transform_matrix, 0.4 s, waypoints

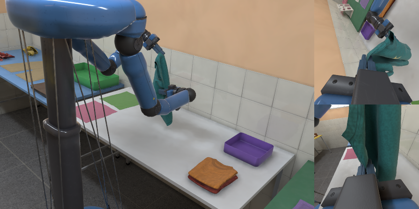R 566 10 279, 8 97 -21, 100 -6 7, 7. L 623 72 490, 21 -76 -61, -36 52 -77, 6. Base. Camera -753 -1111 953, 69 60 -40, 67 -74 5
right matrix: -0.052 0.996 0.075 0.566 0.216 -0.062 0.974 0.010 0.975 0.067 -0.212 0.279; gripper: 0.007
left matrix: -0.910 -0.356 0.212 0.623 -0.383 0.524 -0.761 0.072 0.160 -0.774 -0.613 0.490; gripper: 0.006
base: 0.000 0.000 0.000

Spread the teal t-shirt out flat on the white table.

right matrix: -0.104 0.979 0.173 0.576 0.398 -0.118 0.910 -0.033 0.912 0.163 -0.377 0.299; gripper: 0.006
left matrix: -0.834 -0.442 0.330 0.627 -0.531 0.479 -0.699 0.081 0.151 -0.758 -0.634 0.484; gripper: 0.005
